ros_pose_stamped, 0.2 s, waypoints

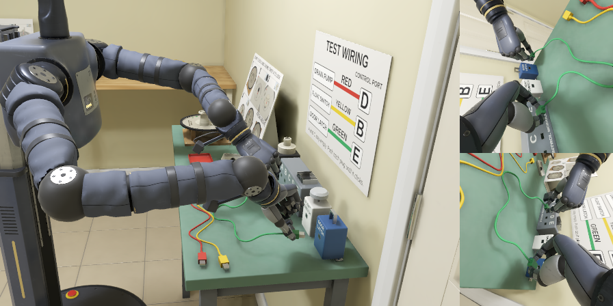R 641 -350 64, 54 -7 -84, 13 99 0, 6, tips 16 31 124, 16 59 125, 7 45 63, -10 43 56, -22 42 51. L 614 -160 78, 49 23 -84, -42 91 0, 6, tips 16 -31 124, 16 -59 126, 7 -45 63, -10 -43 56, -22 -42 51. Camera 484 -1137 566, 2 92 -38, 100 -1 3
right_pose: {position: {x: 0.6414, y: -0.3504, z: 0.0638}, orientation: {x: 0.064, y: 0.957, z: -0.018, w: 0.281}}
right_gripper: {position: 0.0056}
right_thumb: {thumb_x: 0.0157, thumb_y: 0.0312, thumb_z: 0.1238}
right_index: {index_x: 0.0157, index_y: 0.0589, index_z: 0.1253}
right_middle: {middle_x: 0.0065, middle_y: 0.0448, middle_z: 0.0629}
right_ring: {ring_x: -0.0105, ring_y: 0.0426, ring_z: 0.0561}
right_little: {little_x: -0.0219, little_y: 0.0419, little_z: 0.0512}
left_pose: {position: {x: 0.6139, y: -0.1598, z: 0.0776}, orientation: {x: -0.204, y: 0.937, z: 0.062, w: 0.277}}
left_gripper: {position: 0.0058}
left_thumb: {thumb_x: 0.0155, thumb_y: -0.0310, thumb_z: 0.1242}
left_index: {index_x: 0.0157, index_y: -0.0586, index_z: 0.1255}
left_middle: {middle_x: 0.0065, middle_y: -0.0449, middle_z: 0.0631}
left_ring: {ring_x: -0.0101, ring_y: -0.0429, ring_z: 0.0561}
left_little: {little_x: -0.0220, little_y: -0.0421, little_z: 0.0512}

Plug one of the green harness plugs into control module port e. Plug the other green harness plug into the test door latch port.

right_pose: {position: {x: 0.6518, y: -0.3480, z: 0.0588}, orientation: {x: -0.026, y: 0.959, z: 0.009, w: 0.282}}
right_gripper: {position: 0.0000}
right_thumb: {thumb_x: 0.0167, thumb_y: 0.0422, thumb_z: 0.1208}
right_index: {index_x: 0.0177, index_y: 0.0480, index_z: 0.1214}
right_middle: {middle_x: 0.0065, middle_y: 0.0448, middle_z: 0.0628}
right_ring: {ring_x: -0.0103, ring_y: 0.0426, ring_z: 0.0560}
right_little: {little_x: -0.0214, little_y: 0.0418, little_z: 0.0513}
left_pose: {position: {x: 0.6263, y: -0.1691, z: 0.0661}, orientation: {x: -0.112, y: 0.953, z: 0.033, w: 0.279}}
left_gripper: {position: 0.0000}
left_thumb: {thumb_x: 0.0163, thumb_y: -0.0456, thumb_z: 0.1201}
left_index: {index_x: 0.0178, index_y: -0.0445, index_z: 0.1202}
left_ring: {ring_x: -0.0102, ring_y: -0.0432, ring_z: 0.0559}
left_little: {little_x: -0.0216, little_y: -0.0421, little_z: 0.0513}
